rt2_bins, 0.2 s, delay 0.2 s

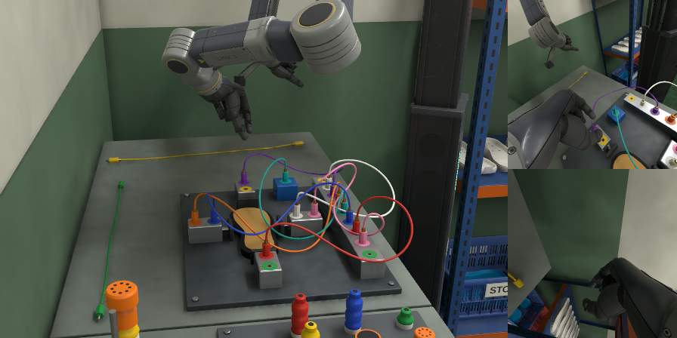R 280 -151 192, -57 -52 -64, 61 -79 11, 12, tips 15 28 124, 15 66 126, 7 44 74, -10 40 66, -22 40 59. L 245 288 190, -35 -7 -93, -14 99 -3, 11, tips 15 -28 124, 15 -65 125, 7 -43 74, -10 -40 66, -22 -39 59. Base. Camera -232 1395 593, 35 -86 -38, -92 -38 0

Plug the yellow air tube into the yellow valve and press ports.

0 128 128 128 128 128 128 225 128 128 128 128 128 128 128 128 128 128 128 128 128 128 128 153 120 128 131 103 140 225 128 128 128 128 128 128 128 128 128 128 128 128 128 128 128 128 128 128
